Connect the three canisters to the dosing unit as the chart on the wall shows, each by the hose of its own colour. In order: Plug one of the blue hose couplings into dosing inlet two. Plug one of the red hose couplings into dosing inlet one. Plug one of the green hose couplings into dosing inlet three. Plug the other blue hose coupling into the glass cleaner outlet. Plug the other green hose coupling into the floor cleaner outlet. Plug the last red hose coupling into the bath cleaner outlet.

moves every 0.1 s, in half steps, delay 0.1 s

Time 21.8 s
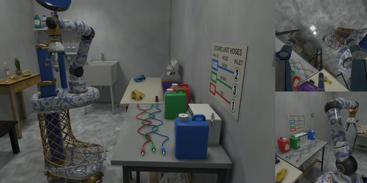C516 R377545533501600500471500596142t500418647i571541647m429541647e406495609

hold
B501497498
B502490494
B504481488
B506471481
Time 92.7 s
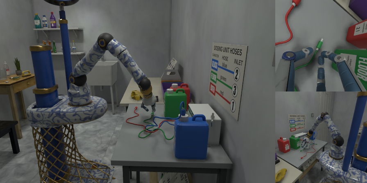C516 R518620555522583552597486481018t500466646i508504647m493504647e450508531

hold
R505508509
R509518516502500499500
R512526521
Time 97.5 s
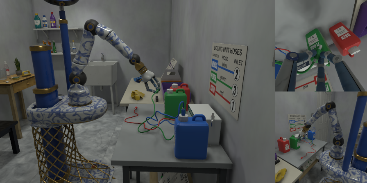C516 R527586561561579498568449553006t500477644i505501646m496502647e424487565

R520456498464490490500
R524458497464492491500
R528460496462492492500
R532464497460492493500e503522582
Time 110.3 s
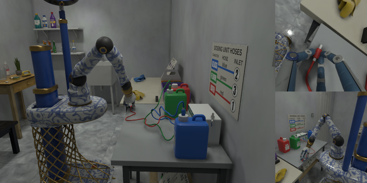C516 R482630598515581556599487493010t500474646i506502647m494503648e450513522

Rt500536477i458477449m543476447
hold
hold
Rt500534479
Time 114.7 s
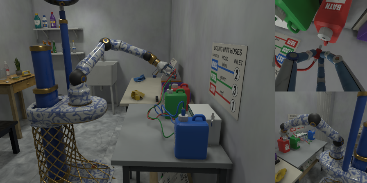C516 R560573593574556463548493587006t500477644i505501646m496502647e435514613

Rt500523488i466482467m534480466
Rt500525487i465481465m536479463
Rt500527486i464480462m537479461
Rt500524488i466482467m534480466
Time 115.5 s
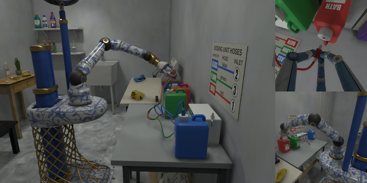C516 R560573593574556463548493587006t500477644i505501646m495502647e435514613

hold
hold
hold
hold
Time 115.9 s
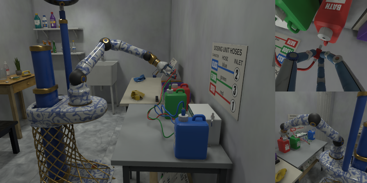C516 R560573593574556463548493587006t500477644i505501646m495502647e435514613

hold
R502512499
R502522499498500499500
R502524499
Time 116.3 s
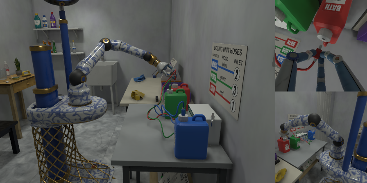C516 R560575593574555463549493587006t500477644i505501646m495502647e435515613

R500520500498500499500
hold
R500504500
R500500500
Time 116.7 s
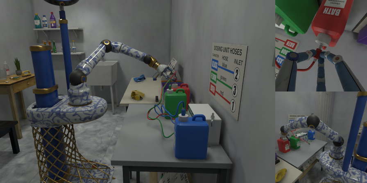C516 R560578593575554462549494587006t500477644i505501646m495502647e436518616

hold
hold
hold
hold
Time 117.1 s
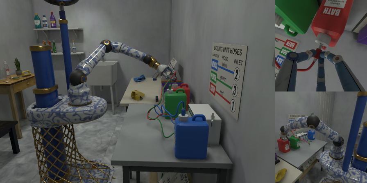C516 R560578593575554462549494587006t500477644i505501646m495502647e436518616

Rt500526487i465481465m536479463
Rt500527485i463480461m537479460
Rt500531482i460479455m540477453
Rt500527486i463480462m537479461
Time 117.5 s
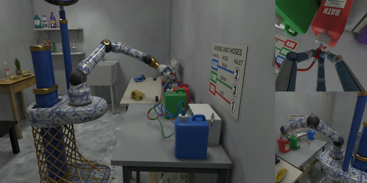C516 R560578593575554462549494587006t500477644i505501646m496502647e436518616

Rt500524488i466482467m534480466
hold
hold
hold
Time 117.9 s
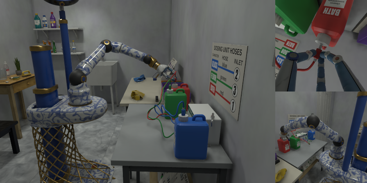C516 R560578593575554462549494587006t500477644i505501646m495502647e436518616

hold
hold
hold
R498502499498500501500
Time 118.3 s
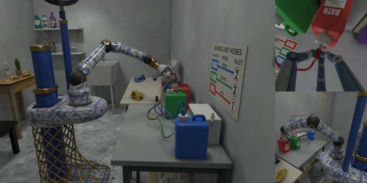C516 R560578593575554462549494587006t500477644i505501646m495503647e436518616

R498508499
R500512500
R500514500
R500516500
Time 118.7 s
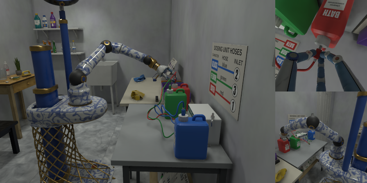C516 R560580593575554462549495587006t500477644i504501646m495502647e436519617

R500522500501500502500t500527486i464480462m538479460
R500524500t500531482i461478455m541477453
R500524500t500534479i459477449m543476447
R502526499t500533479i460477450
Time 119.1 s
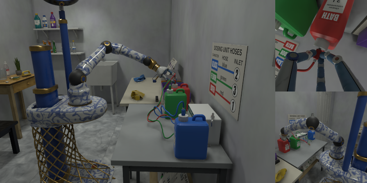C516 R560583593575554462548495587006t500477644i503502646m494502647e436521618

R502522499
hold
R502510499
R502504499
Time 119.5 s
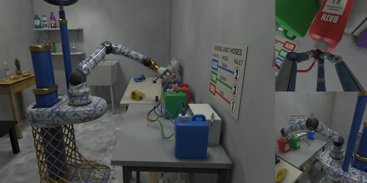C516 R560583593575554461548495587005t500478643i503502646m494503647e437521618

R502500499
R500496500
R500494500
R500496500
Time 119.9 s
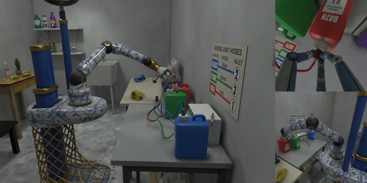C516 R560583593574555462549495587006t500478643i504502646m495503647e437521617

hold
Ri459477449
Rt500516492i470483471m533481469
Rt500485500i503502500m498501499
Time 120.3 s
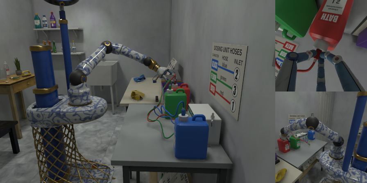C516 R560583593574555462549495587006t500478643i504502646m495503647e437520617

Rt500479499
Rt500479498
Rt500491500
Rt500504503
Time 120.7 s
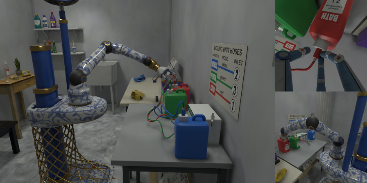C516 R560582593574555462549495587024t500456642i507503647m492504647e437520617

Rt500509504
Rt500508503
hold
hold
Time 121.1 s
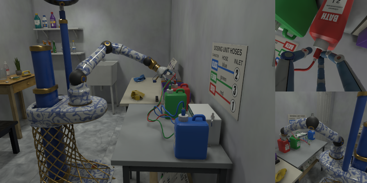C516 R560583593574555462549495587019t500465646i507503647m492504647e437520617

hold
hold
R493494504t500507500i516510500m484509500
R482484511t500501500i521513500m479512500
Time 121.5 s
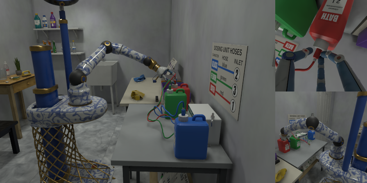C516 R560583593574555462549495587018t500466646i507504647m492504647e437520617

R467472524t500495500i524515500m475515500
R454462534t500489500i519511500m481511500
R439452542
R432446546
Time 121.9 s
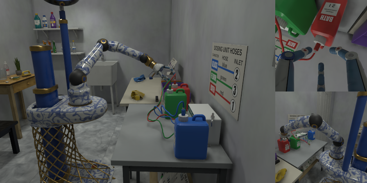C516 R552576599575555462548495587059t500462646i532518647m467519647e430516618

R434448546
R443454539500502500500
R458466529
R472476518
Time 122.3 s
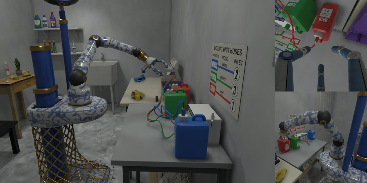C516 R538565609575555462548495587066t500459646i536520647m464521647e414508618

R486488510
hold
hold
hold
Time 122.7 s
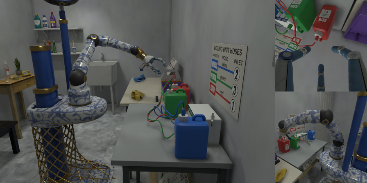C516 R536563610574555462549495587067t500459646i536520647m464521647e412508618

hold
hold
hold
hold
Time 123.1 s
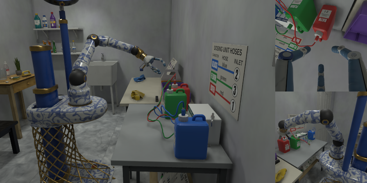C516 R536563610574555462549495587067t500459646i536520647m464521647e412508618

hold
hold
hold
hold
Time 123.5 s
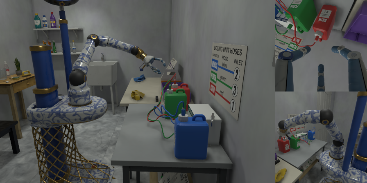C516 R536563610574555462549495587067t500459646i536520647m464521647e412508618

hold
hold
hold
hold
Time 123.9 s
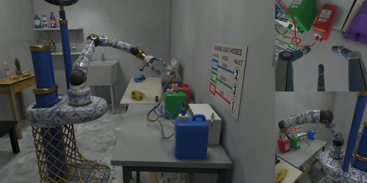C516 R536563610574555462549495587067t500459646i536520647m464521647e412508618

done
